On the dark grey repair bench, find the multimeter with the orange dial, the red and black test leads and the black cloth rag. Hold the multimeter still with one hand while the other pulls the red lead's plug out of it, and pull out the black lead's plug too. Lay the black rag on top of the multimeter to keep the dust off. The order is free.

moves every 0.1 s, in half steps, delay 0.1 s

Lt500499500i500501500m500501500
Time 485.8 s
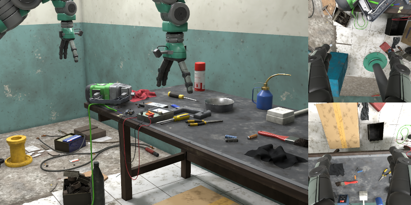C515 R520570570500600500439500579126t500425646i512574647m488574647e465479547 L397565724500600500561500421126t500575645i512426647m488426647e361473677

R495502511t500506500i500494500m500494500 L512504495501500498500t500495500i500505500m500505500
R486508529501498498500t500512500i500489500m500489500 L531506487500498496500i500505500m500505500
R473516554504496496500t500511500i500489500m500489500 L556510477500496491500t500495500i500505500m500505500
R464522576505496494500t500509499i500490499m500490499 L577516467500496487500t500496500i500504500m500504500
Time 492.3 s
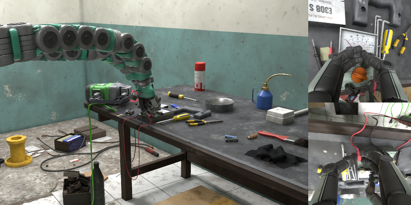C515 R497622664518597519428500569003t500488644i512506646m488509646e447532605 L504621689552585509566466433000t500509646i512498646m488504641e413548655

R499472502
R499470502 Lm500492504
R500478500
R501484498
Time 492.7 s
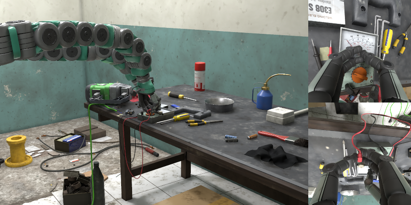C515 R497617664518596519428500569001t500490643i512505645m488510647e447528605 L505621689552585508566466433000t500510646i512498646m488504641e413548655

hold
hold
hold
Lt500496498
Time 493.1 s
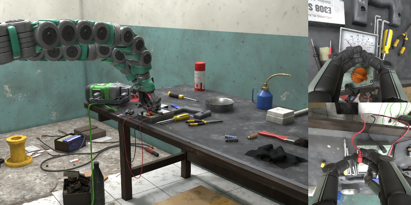C515 R497615664518597519428500569000t500490643i512505645m488510647e447527605 L505621688552585508566466433000t500509646i512498646m488504640e413549655

hold
hold
Lm500491505
Lt500497499
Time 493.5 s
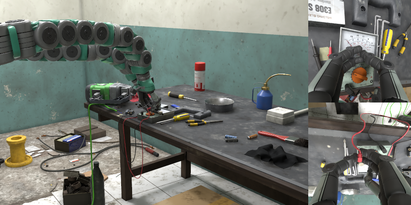C515 R497615664518597519428500569000t500490643i512505645m488510647e447527605 L505621688552585508566466433000t500509645i512498646m488504640e413549655

hold
hold
hold
hold
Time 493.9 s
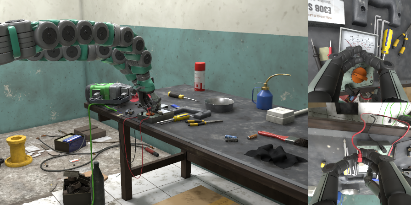C515 R497615664518597519428500569000t500490643i512505645m488510647e447527605 L505621688552585509566466433000t500509646i512498646m488503640e413549655

hold
R515500483
R535498466500502500500
R563498451504506497500
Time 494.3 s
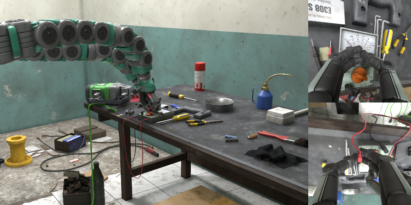C515 R499615662518597519428500569000t500490643i512505645m488510647e448527604 L505621688552585509566466433000t500509646i512498646m488503640e413549655

R582500445504508496500
R595500445505510494500
R599502451505512494500
R595506454506512492500
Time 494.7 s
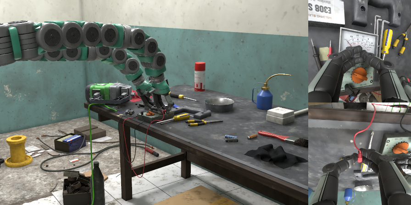C515 R516615651522595520432500573000t500490643i512505645m488510647e456528596 L505621688552585509566466433000t500509646i512498646m488503640e413549655

R589510458506510492500
R563530469505508494500
R536542487
R513546497
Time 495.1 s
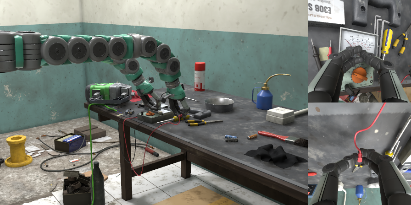C515 R533620644527594522437500578000t500490643i512505645m488510647e465542589 L505621688552585509566466433000t500509646i512498646m488503640e413549655

R505542498
R500524500t500532479
R500510500
hold
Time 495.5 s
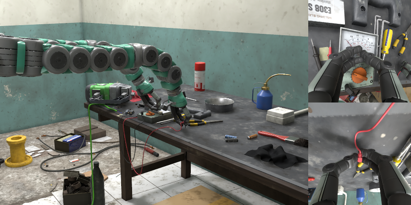C515 R533626643528593522437500578000t500490643i512505645m488510647e465548589 L505621688552585509566466433000t500509646i512498646m488503640e413549655

hold
hold
hold
Rt500530480i500476486m500471484
